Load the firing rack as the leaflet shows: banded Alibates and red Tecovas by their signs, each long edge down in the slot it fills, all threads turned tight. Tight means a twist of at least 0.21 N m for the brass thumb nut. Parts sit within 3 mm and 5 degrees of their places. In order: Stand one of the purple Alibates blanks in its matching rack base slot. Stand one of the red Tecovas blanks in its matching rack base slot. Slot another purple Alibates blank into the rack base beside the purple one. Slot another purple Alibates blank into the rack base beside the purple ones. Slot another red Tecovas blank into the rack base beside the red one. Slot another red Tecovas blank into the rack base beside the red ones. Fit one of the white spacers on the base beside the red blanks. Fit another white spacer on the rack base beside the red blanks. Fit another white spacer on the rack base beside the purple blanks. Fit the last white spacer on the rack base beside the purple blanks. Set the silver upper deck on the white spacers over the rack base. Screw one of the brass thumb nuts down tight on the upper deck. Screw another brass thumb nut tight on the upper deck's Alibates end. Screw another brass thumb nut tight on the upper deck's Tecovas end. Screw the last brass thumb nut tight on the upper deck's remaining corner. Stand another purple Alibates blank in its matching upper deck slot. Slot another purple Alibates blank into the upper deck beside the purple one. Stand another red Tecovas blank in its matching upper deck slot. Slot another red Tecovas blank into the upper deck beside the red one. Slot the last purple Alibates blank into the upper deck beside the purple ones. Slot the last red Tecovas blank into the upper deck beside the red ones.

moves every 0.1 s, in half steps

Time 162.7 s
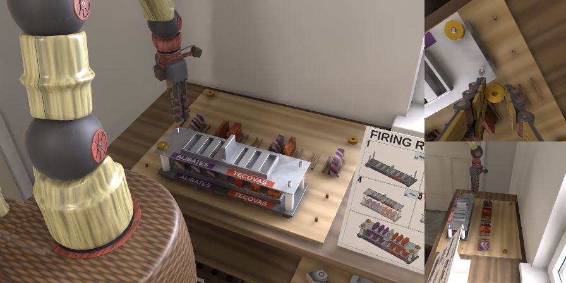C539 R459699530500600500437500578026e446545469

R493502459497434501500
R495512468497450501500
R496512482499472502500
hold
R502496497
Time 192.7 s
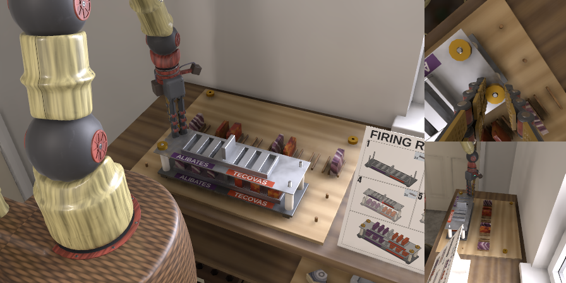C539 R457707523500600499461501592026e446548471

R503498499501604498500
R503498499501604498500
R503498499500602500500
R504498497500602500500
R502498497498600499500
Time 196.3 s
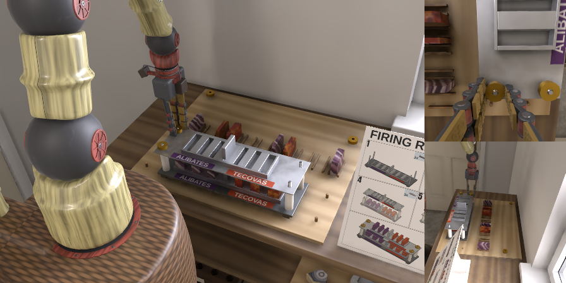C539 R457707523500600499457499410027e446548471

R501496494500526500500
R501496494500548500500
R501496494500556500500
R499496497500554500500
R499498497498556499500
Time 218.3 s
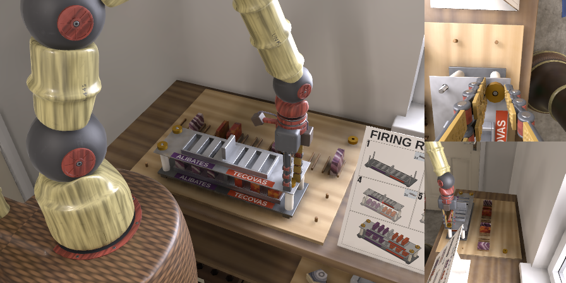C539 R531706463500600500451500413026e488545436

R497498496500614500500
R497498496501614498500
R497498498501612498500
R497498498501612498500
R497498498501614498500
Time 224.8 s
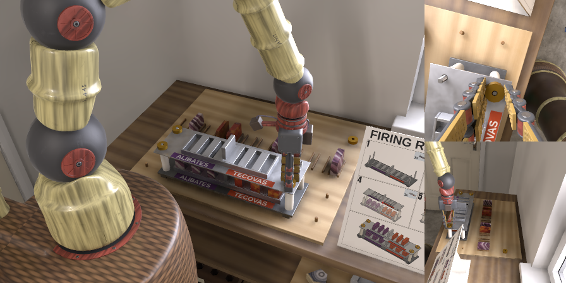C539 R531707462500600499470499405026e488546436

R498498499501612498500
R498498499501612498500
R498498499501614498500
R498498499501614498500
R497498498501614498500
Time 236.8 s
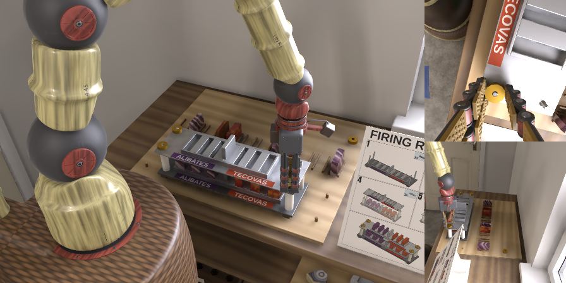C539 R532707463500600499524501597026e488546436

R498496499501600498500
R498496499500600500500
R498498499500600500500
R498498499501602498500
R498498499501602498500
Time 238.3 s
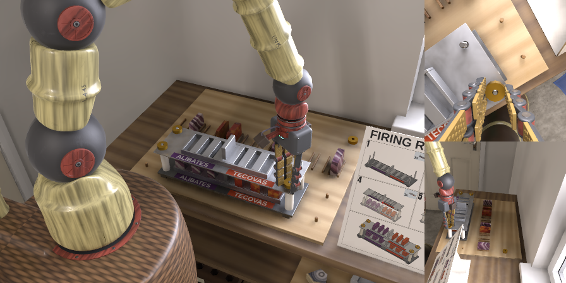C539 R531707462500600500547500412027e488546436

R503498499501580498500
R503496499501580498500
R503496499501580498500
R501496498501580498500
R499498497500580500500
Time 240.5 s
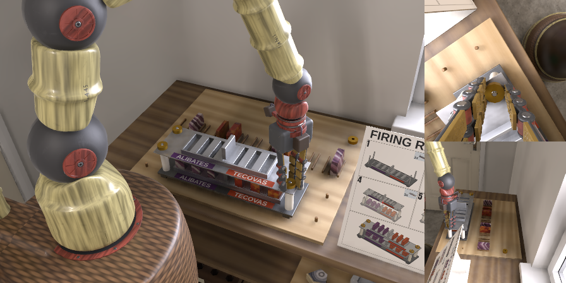C539 R531707463500600499413500450027e488546436

R497496501502548501500
R496494500500532500500
hold
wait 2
R497494498500502500512
hold
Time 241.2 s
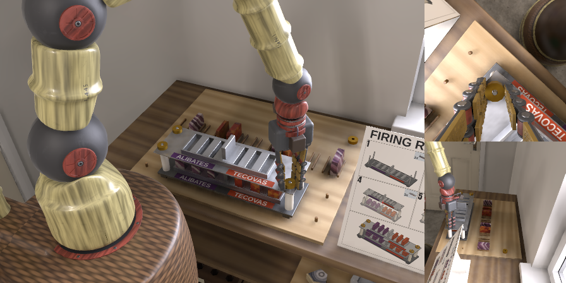C539 R531707463500600499404500471026e488546436

hold
hold
hold
hold
R497498501
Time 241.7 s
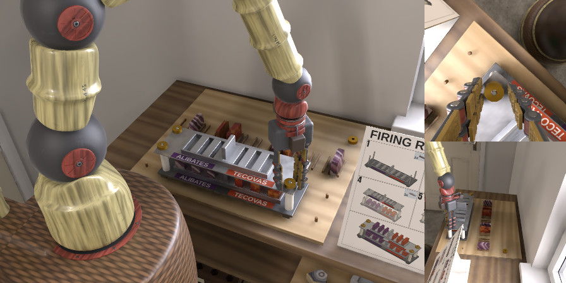C539 R531707463500600499404500472038e488546436

hold
hold
hold
R498468499500498500500
R503440504500492500503
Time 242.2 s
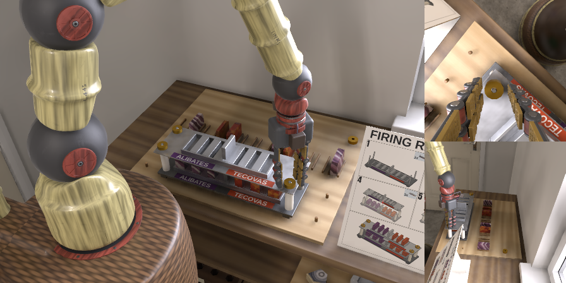C539 R531703463500600499404500470038e487545436

R521430528501472498503
R538446551500448500503
R557474571499430502503
R564502577499422502503
R564520577500422500500
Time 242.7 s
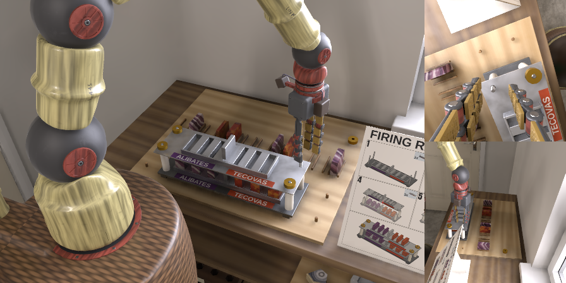C539 R545696479500600499434499425041e488545440

R562524574503422499500
R558524572503422499500
R560524573501422498500
R561526575501422498500
R561528575501422498500
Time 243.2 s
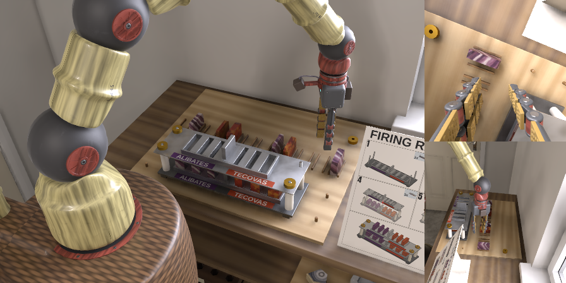C539 R561704499499600499501499400041e500560452

R563526576503422499500
R562526574503422499500
R562526574504424497500
R560530573502424497500
R558536572502424497500
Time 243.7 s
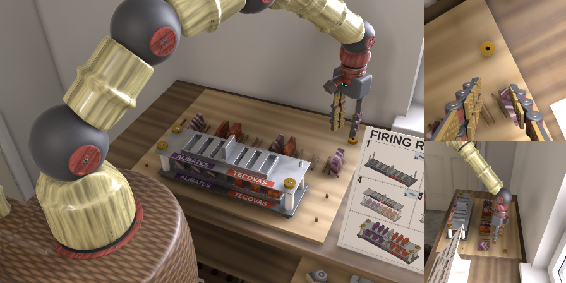C539 R579713520499600499566500425041e509582464

R554542567501430498500
R542548551501446498500
R527548534504464497500
R510530515504482497500
hold
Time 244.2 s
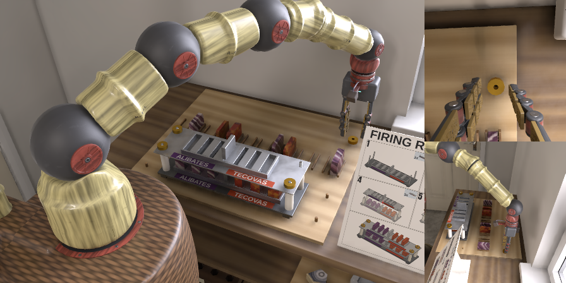C539 R587724530499600499589500454041e515605470

hold
hold
hold
hold
hold
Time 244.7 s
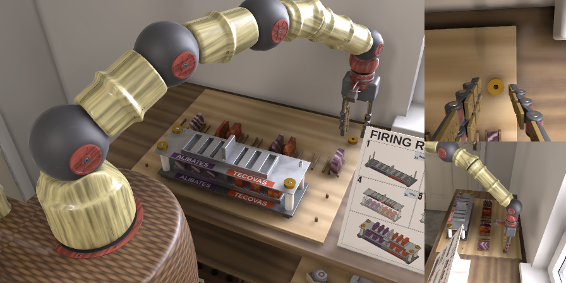C539 R587724530500600500589500454041e515605470

R498496499
hold
hold
hold
R497512496
R496526495
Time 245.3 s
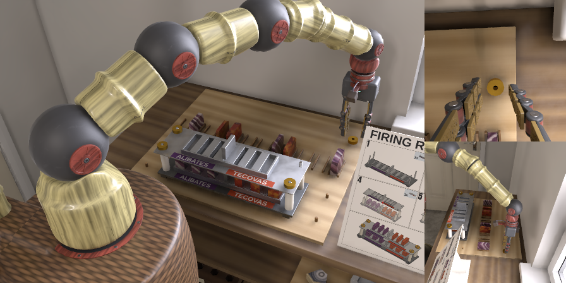C539 R587725530500600500589500454041e515606470

R496530495
R498520499
R497512498
R495506497
R497498498e507520508
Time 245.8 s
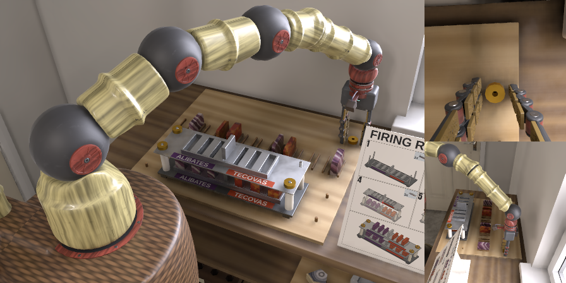C539 R587731530500600500589500454041e515611470

Re507518508
hold
R497496498500500500460
R497496498500500500460
R497496498500500500460
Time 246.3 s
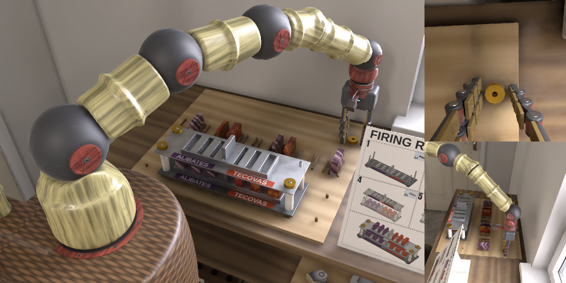C539 R587731530500600500589500454039e516610471

hold
R497496498500500500463
hold
hold
hold
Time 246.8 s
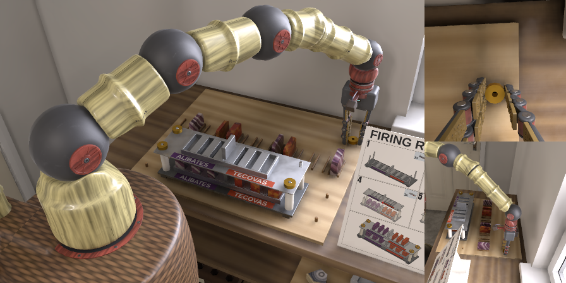C539 R587731530499600500589500454027e516611471

hold
hold
hold
R495494497
hold
R495494497
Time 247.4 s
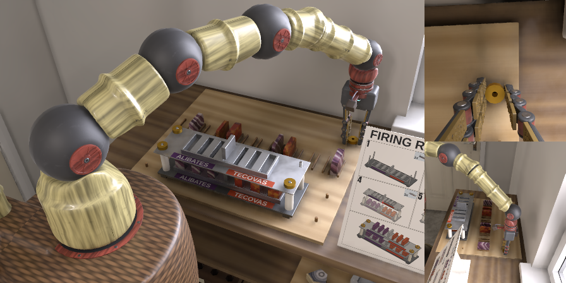C539 R587731529500600500589500454027e516610471

R495494497
hold
hold
R497468498
R495438497500498500500
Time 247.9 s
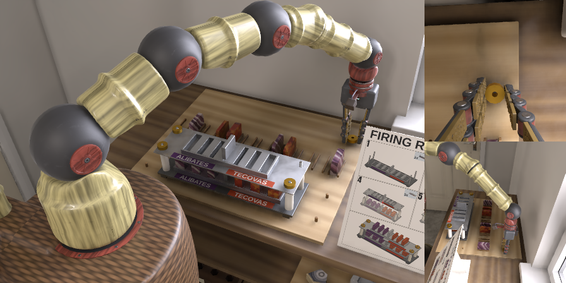C539 R587728529500600500589500454027e516608470

R491408492500490500500
R482402483500480500500
R474406474500464500500
R463420463497450501500
R455442454497438501500
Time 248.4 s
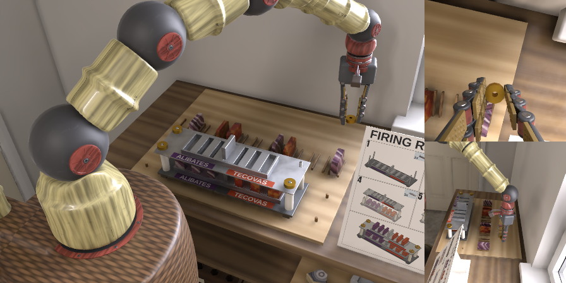C539 R581705523500600500599500483027e511584466

R451458449499430502500
R448472446499426502500
R446478445500426500500
R445484444498424499500
R446482445497424501500
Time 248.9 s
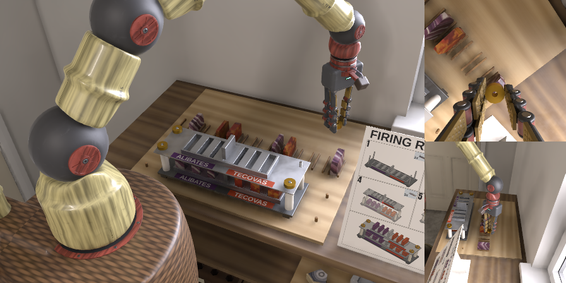C539 R567700509501600500587499550027e503565458

R446482445497424501500
R446484445499424502500
R445484444499422502500
R446482445499422502500
R445484446500424500500
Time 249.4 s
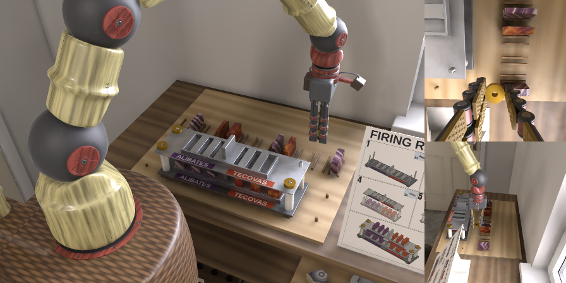C539 R553696494500600500533500594027e495552450

R445486446500424500500
R446494445497424501500
R448502446497426501500
R459518459499442502500
R470528472500460500500
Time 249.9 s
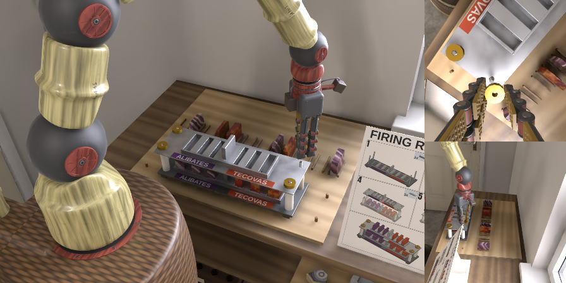C539 R541698481500600500473500596027e489545443

R485522487500480500500
hold
R497496498
hold
hold
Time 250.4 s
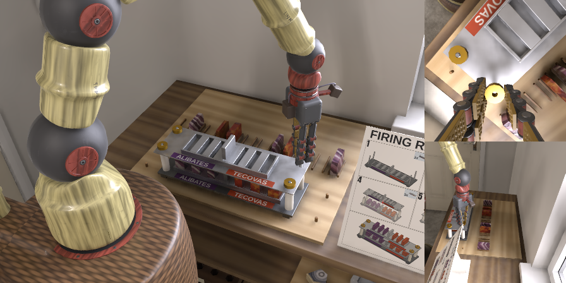C539 R540700480500600500468500595027e489546443

hold
R498498499
hold
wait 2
R497496501
R498498499
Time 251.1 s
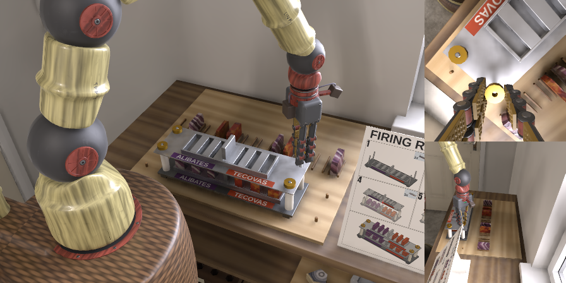C539 R540700480500600500468500595027e490546443

R498502499
R498504499
R498504499
R498504499
R498504499
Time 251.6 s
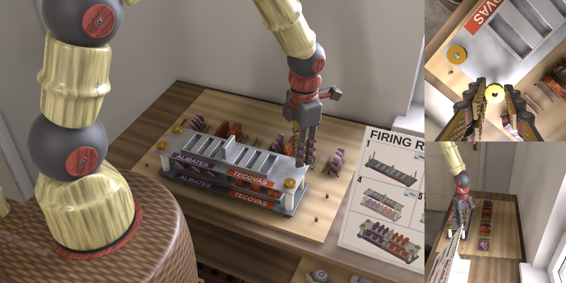C539 R540703480500600500468500595027e491548444

R497504501
hold
hold
R498498499
hold
hold
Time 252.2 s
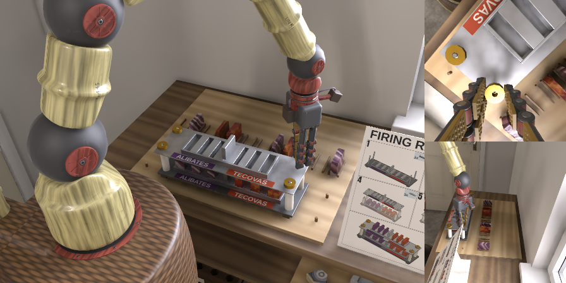C539 R540704480500600500468500595027e491548444

R498500499
R497504498
R497508498
R498506499501508498500
R498502499500546500500
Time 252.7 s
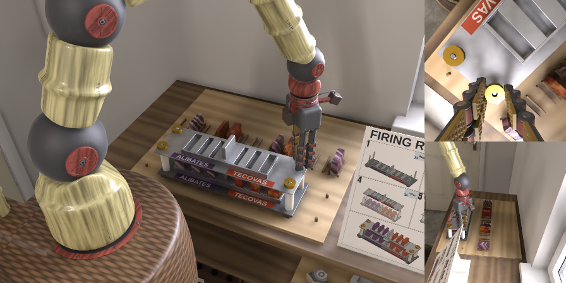C539 R540706480500600500470500595027e492550445

R497496501500588500500
R497496501500608500500
R498496499501610498500
R498496499501610498500
R498496499500612500500
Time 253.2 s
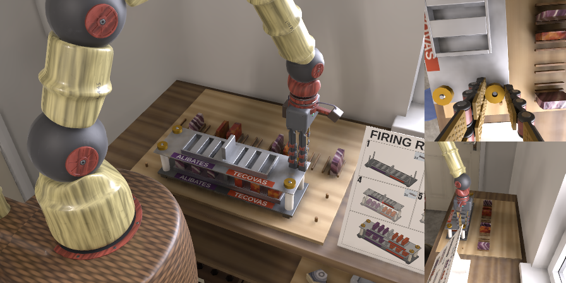C539 R541706481501600500557500582027e492550445

R499496497502612501500
R499496497503612499500
R499496497501612498500
R497496496500612500500
R497496496500610500500
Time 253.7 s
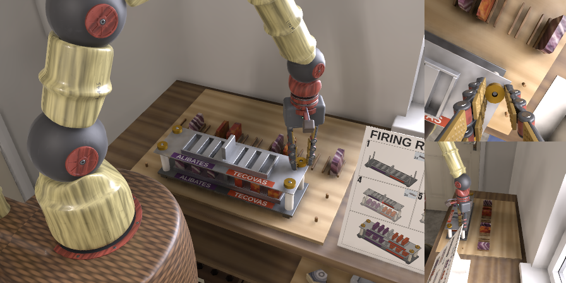C539 R541706480500600500600500493027e492550445

R497496498500610500500
R495496497501612498500
R495496497501612498500
R495496497502612501500
R495496497502612501500
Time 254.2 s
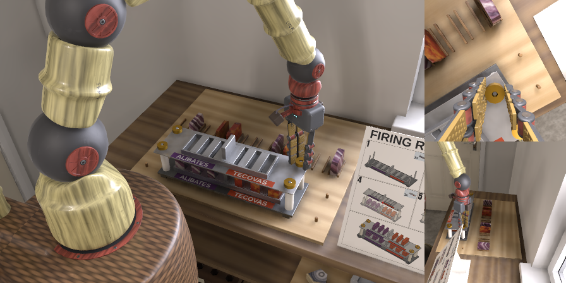C539 R541706480501600500546500411027e492550445

R494496499502612501500
R494496499502612501500
R494496499502612501500
R494496499502612501500
R493496501502612501500
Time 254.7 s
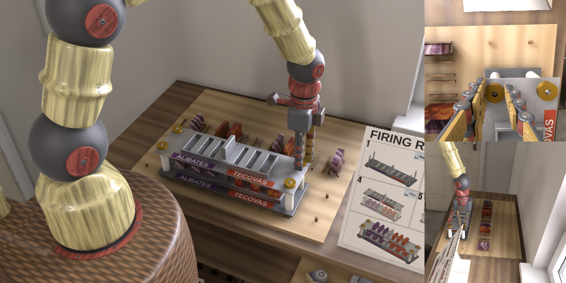C539 R541706480501600500447500415027e492550445

R495496502502612501500
R495496502503610499500
R495496502503610499500
R495496502503612499500
R496496503502612501500
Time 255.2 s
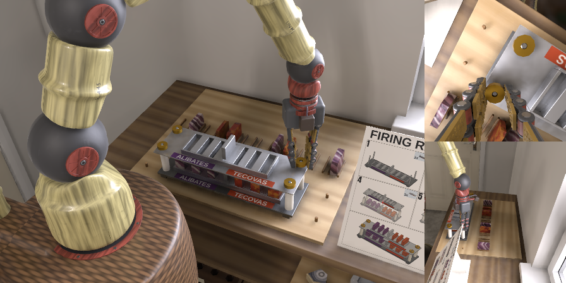C539 R541706480501600499400501501027e492550445

R496496503502612501500
R496496503503606499510
R496496503501566498500
R497496501500524500500
hold
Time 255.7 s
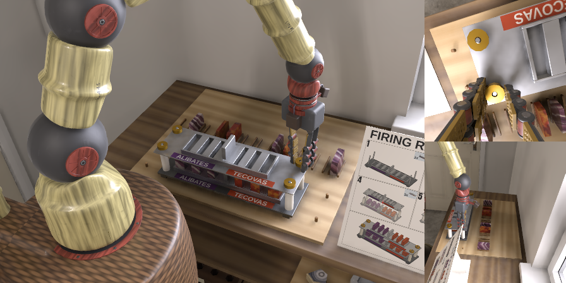C539 R540706480500600499425501566028e492550445

hold
hold
R497496498500492500500
R497496498500454500500
R498496499500412500500
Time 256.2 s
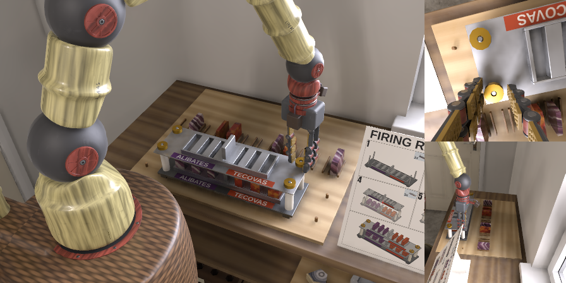C539 R540706480500600499417501555037e492550445

R498498499500392500500
R497498498500388500500
R497496498500386500500
R497496496500386500500
R499496497500388500500
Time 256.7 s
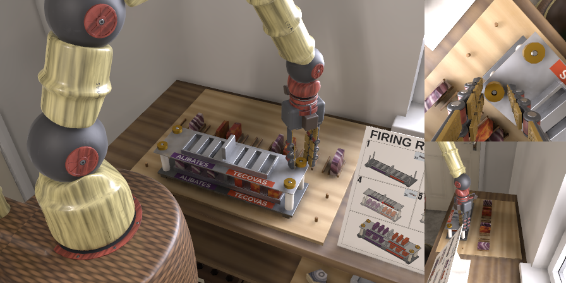C539 R540706480500600500409500457037e492550445

R498496499500388500500
R498496499498386499500
R498496499498386499500
R498496499500388500500
R498496499500388500500
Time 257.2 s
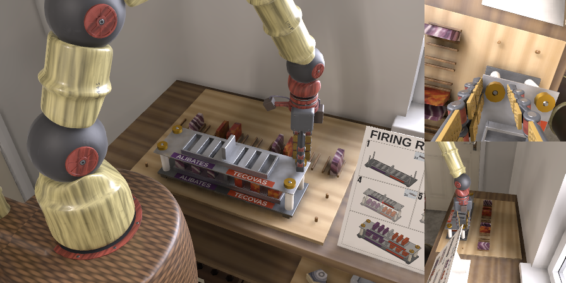C539 R541706480500600500491500400037e492550445

R498498499500386500500
R498498499498386499500
R498496499498388499500
R498496499500388500500
R498496499500388500500
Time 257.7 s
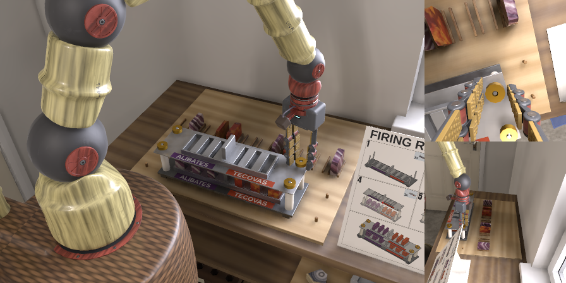C539 R541706480500600500581500442037e492550445

R498496499500386500500
R497496501498386499500
R497498501498388499500
R497498501500388500500
R497496501500386500500
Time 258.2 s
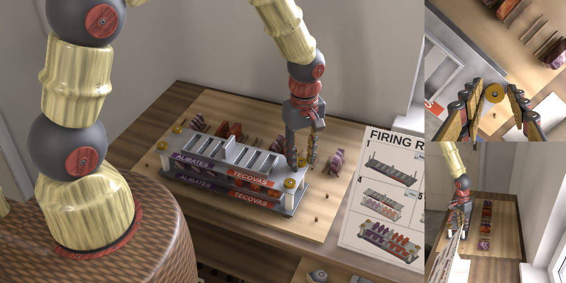C539 R541706480500600500591500541037e492550445

R497494501500386500500
R496496500500388500500
R497496498500388500500
R497496498501388498463
R497496498501386498500
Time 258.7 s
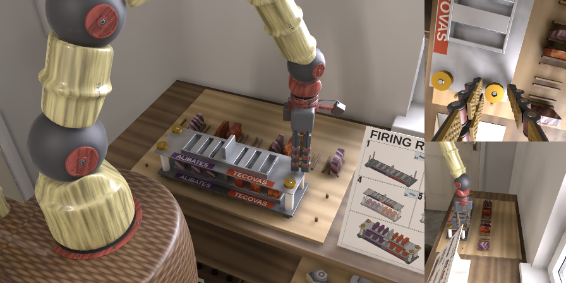C539 R541706481500600500511500599037e492550445

R496498500498394499500
R496498500498434499500
R498496499500476500500
hold
R499496502
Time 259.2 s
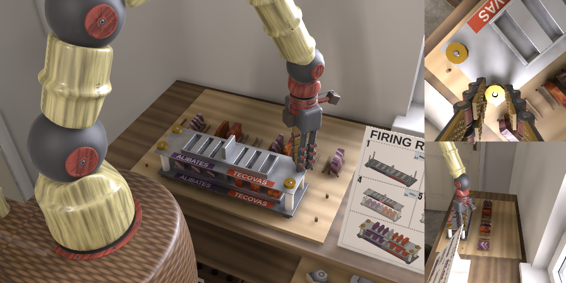C539 R540706480500600499460501592027e492550445

hold
hold
R499496502501546498500
R499496502501594498500
R499496502503614499500
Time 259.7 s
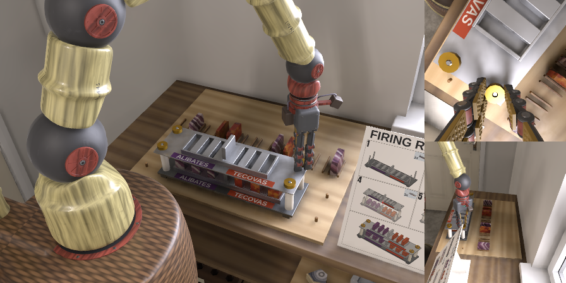C539 R540706480500600499492501600026e492550445

R499496502503614499500
R500496500503614499500
R500496500503614499500
R500496500503614499500
R499496497503614499500
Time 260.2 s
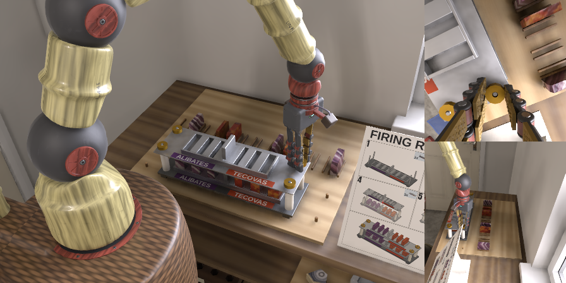C539 R541706481500600499582501557026e492551445

R499496497501614498500
R497496496501614498500
R497496496501612498500
R497496496501612498500
R496496495501612498500
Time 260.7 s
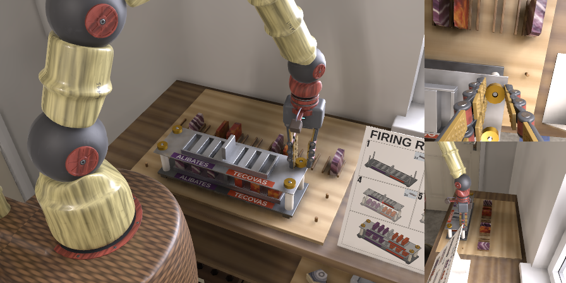C539 R541706481500600500591500458026e492550445

R496496495501614498500
R495496497500614500500
R493496496500612500500
R493496496500612500500
R492496498500612500500
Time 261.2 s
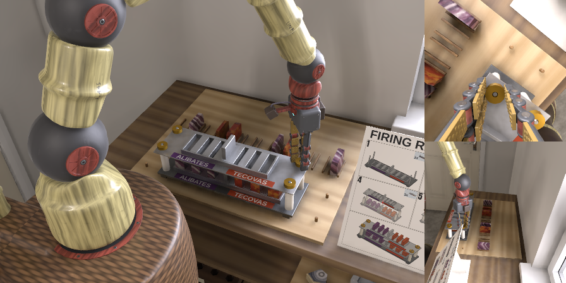C539 R541706480501600500510500400026e492550445

R492496498500612500500
R492496498502614501500
R493496501502614501500
R493496501502612501500
R493496501503612499500
